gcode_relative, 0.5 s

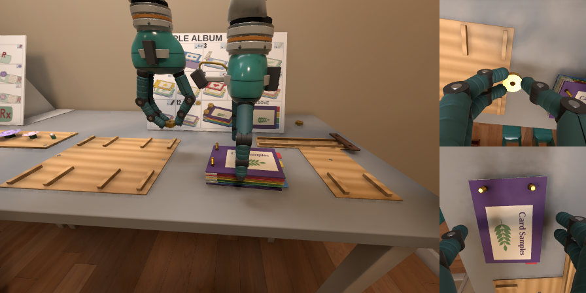R 431 -56 51, -2 0 -100, 99 -17 -2, 109, tips 0 -66 146, 12 60 147, -12 60 147. L 504 86 84, 0 0 -100, -5 -100 0, 15, tips 0 18 145, 12 -13 146, -12 -15 146. Base. Head -3 30. Camera 198 -5 189, 87 -4 -50, -5 -100 0

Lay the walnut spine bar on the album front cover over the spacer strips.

T1 G91 G1 X19.1 Y-60.9 Z29.3 A5.4 B-1.0 C1.3 S114.4
T1 M100 (thumb) 0.0 1.9 0.0
T2 G91 G1 X0.0 Y0.0 Z0.0 A0.0 B0.0 C0.0 S0.2
